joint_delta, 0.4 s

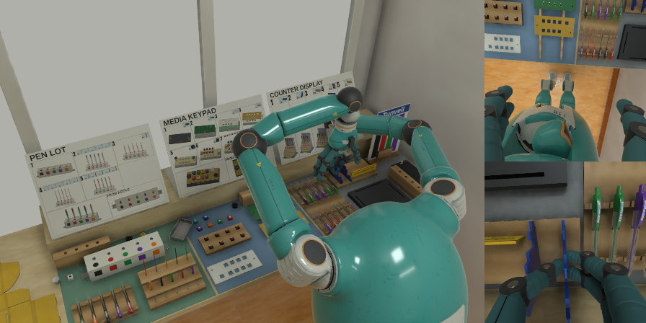R joints 93 56 -95 62 -76 70 114, 596 -326 56, 0 -1 -100, 1 100 -1, 0, tips 0 -8 144, 12 8 146, -12 7 146. L joints 127 32 -59 99 -61 103 13, 299 -57 392, 0 0 -100, 0 -100 0, 126, tips 0 75 145, 12 -74 147, -12 -74 147. Torso joints 461. Base. Camera -497 682 1259, 69 -36 -63, -46 -89 0

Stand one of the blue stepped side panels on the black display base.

R531601482679480483582500t500520489i500485492m500485492 L500499500500500500501500 B500500500
